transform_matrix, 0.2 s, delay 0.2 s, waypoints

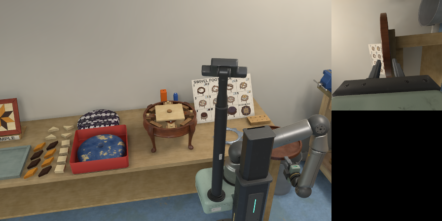R 118 -317 13, 100 -9 -1, -1 0 -100, 32. Base. Camera -1094 515 1224, 84 -11 -53, -16 -99 -5
matrix: -0.092 -0.006 0.996 0.118 -0.996 0.004 -0.092 -0.317 -0.003 -1.000 -0.007 0.013; gripper: 0.032
base: 0.000 0.000 0.000

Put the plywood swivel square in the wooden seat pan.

matrix: 0.160 -0.017 0.987 0.104 -0.987 -0.027 0.160 -0.309 0.024 -0.999 -0.022 0.061; gripper: 0.050
base: 0.000 -0.001 0.000
